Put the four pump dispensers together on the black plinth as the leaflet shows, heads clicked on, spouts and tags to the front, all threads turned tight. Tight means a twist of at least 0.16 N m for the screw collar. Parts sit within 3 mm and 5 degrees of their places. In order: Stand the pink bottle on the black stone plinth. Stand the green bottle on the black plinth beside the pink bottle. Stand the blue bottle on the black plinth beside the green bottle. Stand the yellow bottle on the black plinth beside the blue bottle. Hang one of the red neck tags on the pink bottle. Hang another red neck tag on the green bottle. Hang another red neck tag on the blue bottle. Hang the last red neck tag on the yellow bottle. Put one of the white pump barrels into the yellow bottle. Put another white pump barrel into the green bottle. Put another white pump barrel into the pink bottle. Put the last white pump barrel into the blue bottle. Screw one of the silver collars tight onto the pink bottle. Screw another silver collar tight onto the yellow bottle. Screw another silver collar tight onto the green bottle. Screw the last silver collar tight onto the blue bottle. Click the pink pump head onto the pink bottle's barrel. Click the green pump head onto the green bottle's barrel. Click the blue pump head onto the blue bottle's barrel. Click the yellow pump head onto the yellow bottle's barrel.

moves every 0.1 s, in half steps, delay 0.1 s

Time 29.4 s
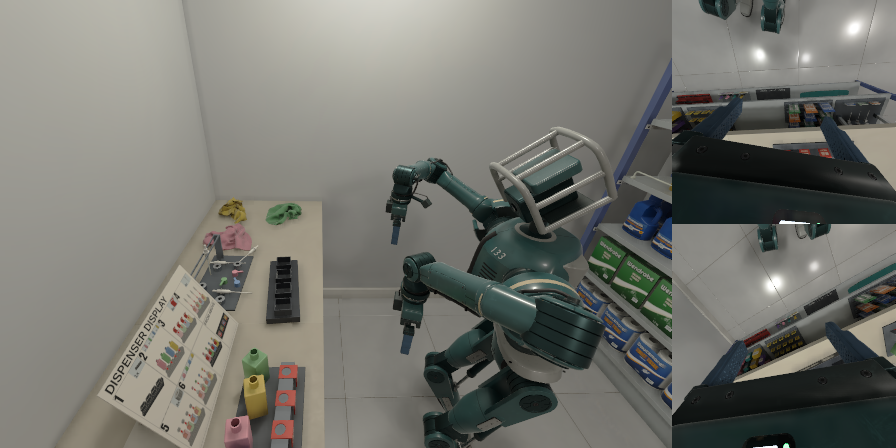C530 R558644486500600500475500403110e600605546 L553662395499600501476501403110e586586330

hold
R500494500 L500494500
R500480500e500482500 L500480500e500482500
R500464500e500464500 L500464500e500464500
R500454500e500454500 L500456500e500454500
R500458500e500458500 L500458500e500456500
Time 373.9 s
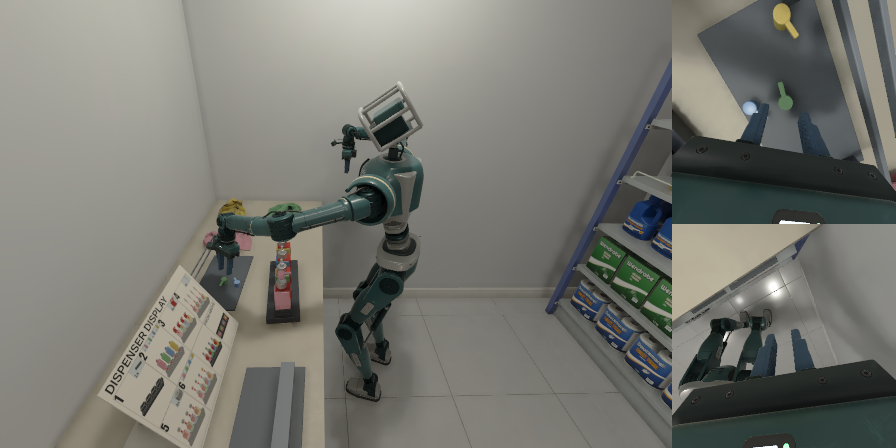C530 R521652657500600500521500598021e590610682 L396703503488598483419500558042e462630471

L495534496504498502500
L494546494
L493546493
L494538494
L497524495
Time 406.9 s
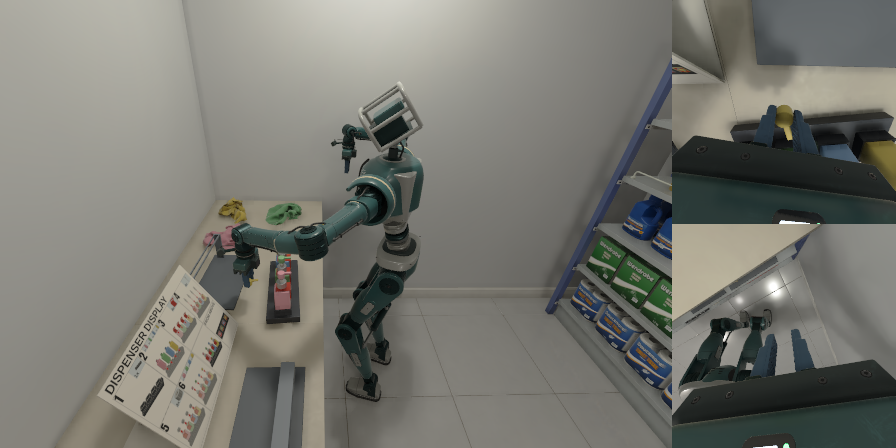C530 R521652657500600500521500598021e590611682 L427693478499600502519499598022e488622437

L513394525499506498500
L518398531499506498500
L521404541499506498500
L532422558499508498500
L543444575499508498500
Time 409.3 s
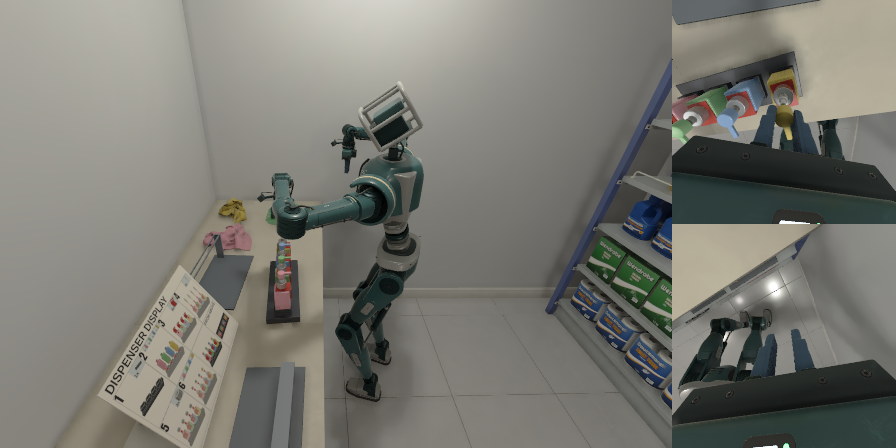C530 R521652657500600500521500598021e590610682 L453667525500600501533499594022e472615452

L494502499501500502500
hold
L500506500
L500512500
L500516500
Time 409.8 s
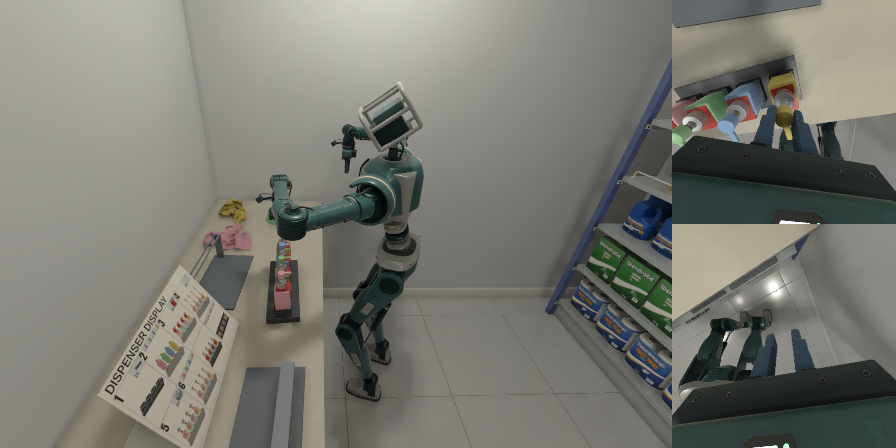C530 R521652657500600500521500598021e590610682 L452668525499600503532498595022e473615452

L500518500
L500522500
L502524499
L502528499e500502500
L500526500
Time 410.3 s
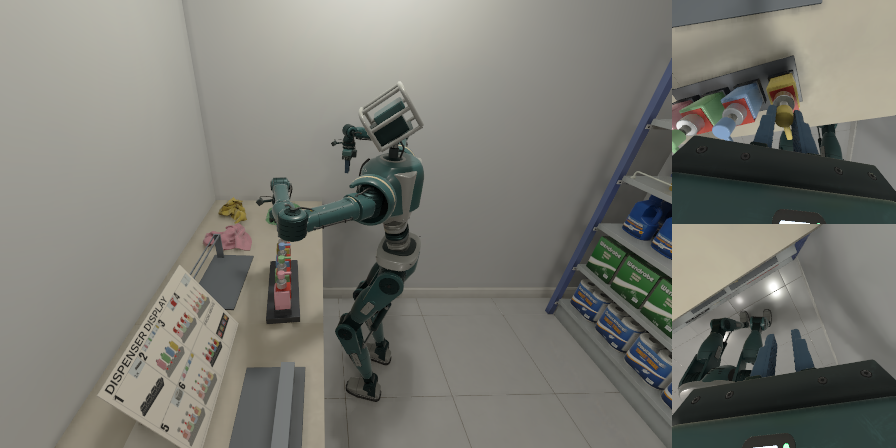C530 R521652657500600500521500598021e590610682 L452671525499600503532498595022e473616452

L502526499
hold
hold
hold
L502514499
L502506499
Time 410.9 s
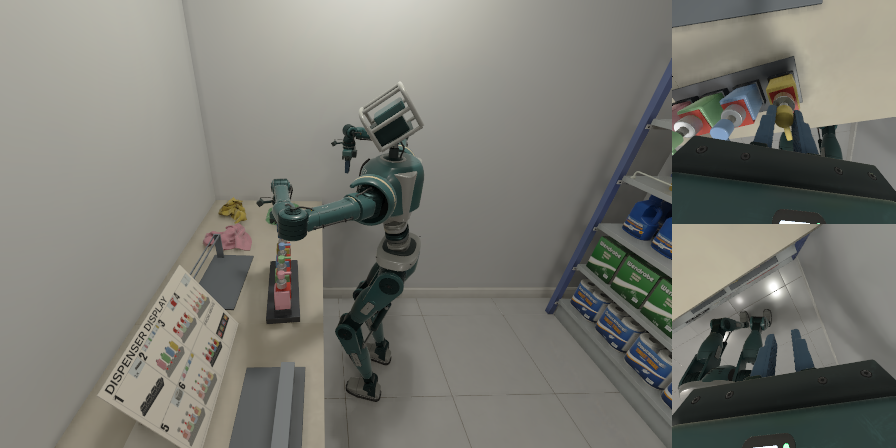C530 R521652657500600500521500598021e590610682 L452672525498600503532498595022e473616452

L500496500
L500490500
L500490500
hold
L500498500
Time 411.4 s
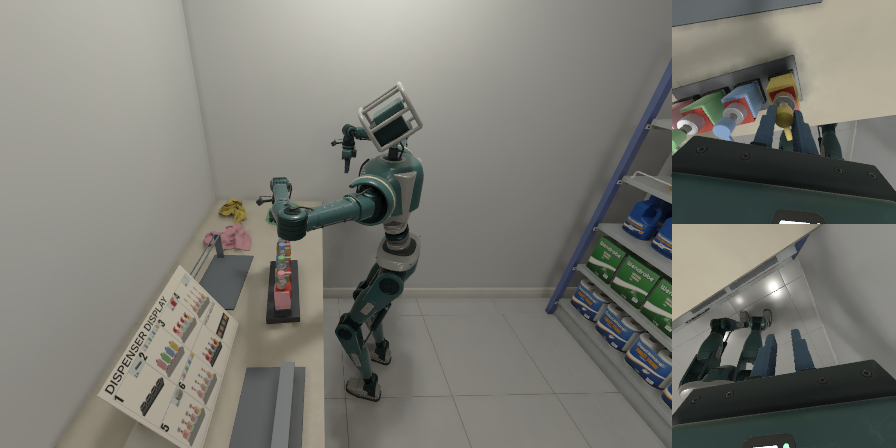C530 R521652657500600500521500598021e590610682 L452671525500600502532498595022e473616452

hold
hold
hold
L500508500
L500514500500500500516
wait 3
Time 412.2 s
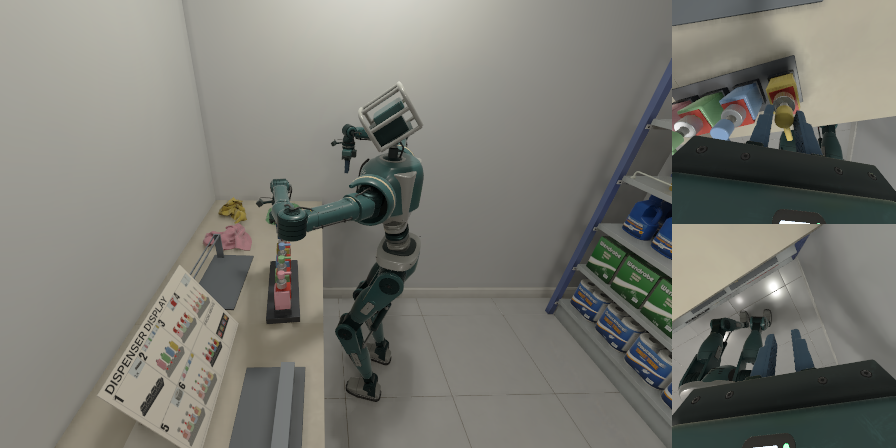C530 R521652657500600500521500598021e590610682 L452672525499600502532498595033e473616452

hold
hold
L501476497
L502452492
L509434470
L517430444497500499540
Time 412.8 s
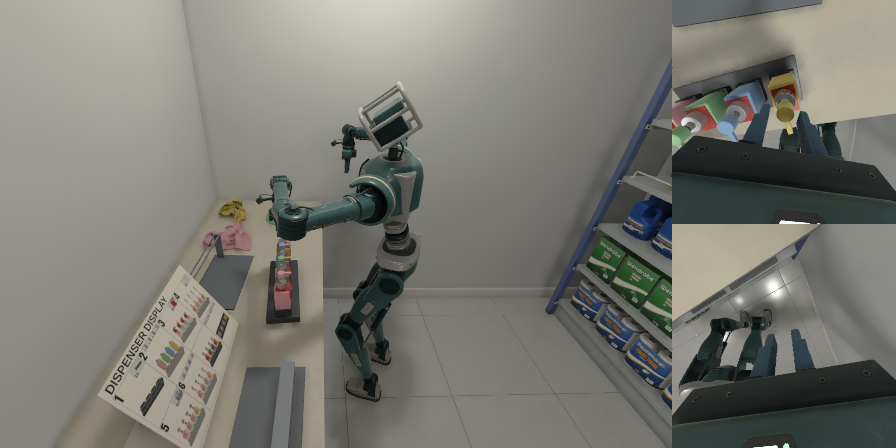C530 R521652657500600500521500598021e590610682 L452667524499600503532498595038e473615451

L523436424496500498540
L524448418496500498540
L521460429497500499540
L517470444499500498540
L510486467499500498540
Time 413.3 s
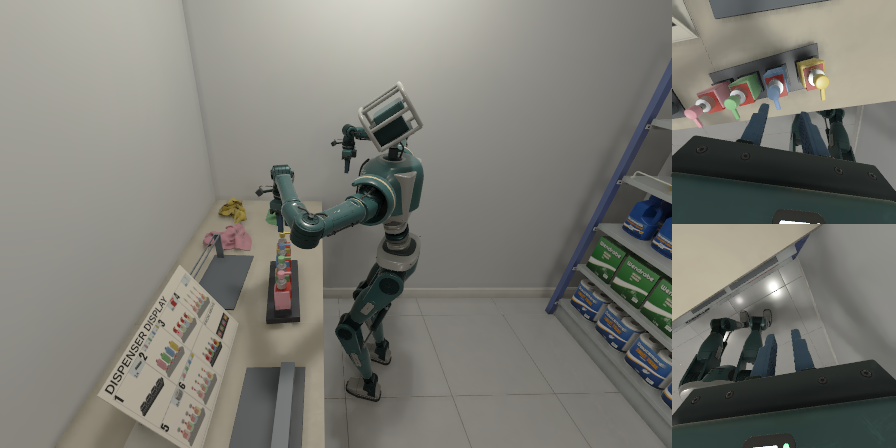C530 R521652657500600500521500598021e590610682 L458652507499600501533500595046e486614439

L502496489499500498540
L500500500497500499540
L500500500498500501537
hold
hold
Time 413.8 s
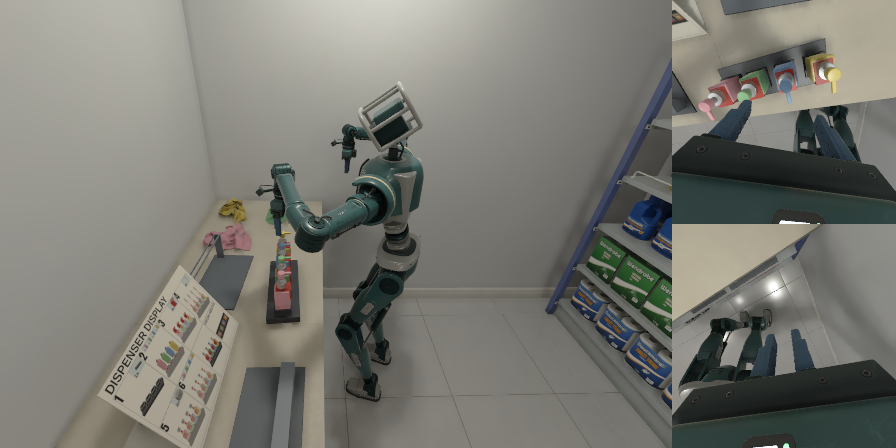C530 R521652657500600500521500598021e590610682 L459650502500600500533500594091e489614437

hold
hold
hold
hold
hold
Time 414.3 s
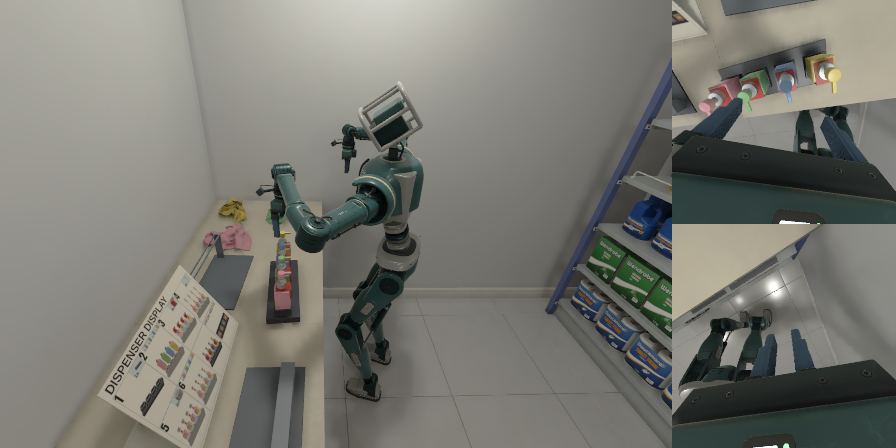C530 R521652657500600500521500598021e590610682 L459650502500600500533500595110e489614437

hold
hold
hold
hold
hold
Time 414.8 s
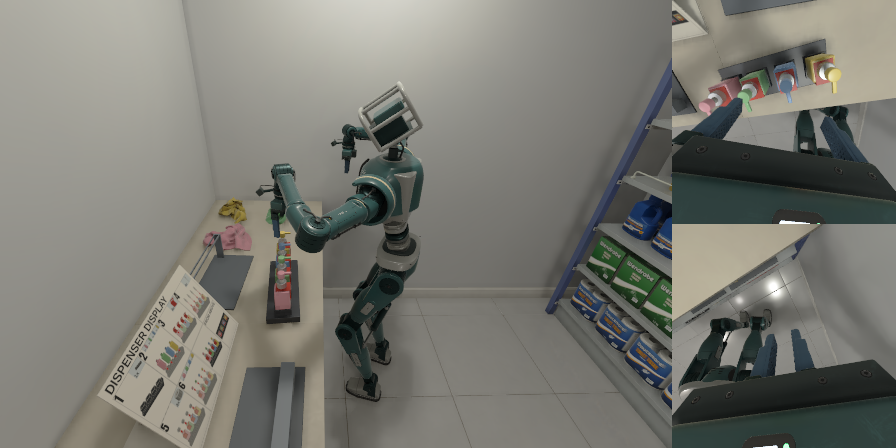C530 R521652657500600500521500598021e590610682 L459650502500600500533500595110e489614437

done
